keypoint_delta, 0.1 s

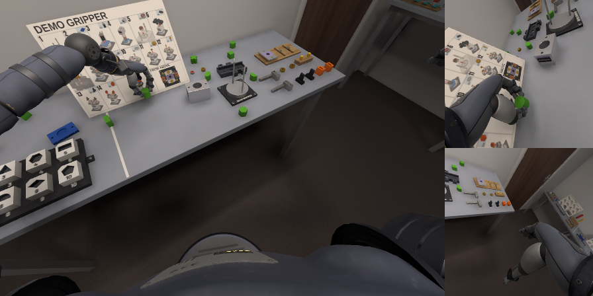R 410 199 287, 0 100 0, 36 0 93, 96, tips 15 -12 123, 21 106 124, 4 106 125, -13 107 122, -28 104 102. L -286 433 535, -1 100 1, -46 0 -89, 22, tips 16 -29 124, 24 -65 125, 6 -67 125, -10 -40 59, -21 -41 54. Base. Camera 506, 0 84 55, 100 0 0

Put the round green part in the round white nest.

R500500500500500499499500499t500500500 L448493460509501511494501485t502482494i498508498m500511496r500500498l500500498 B500500500
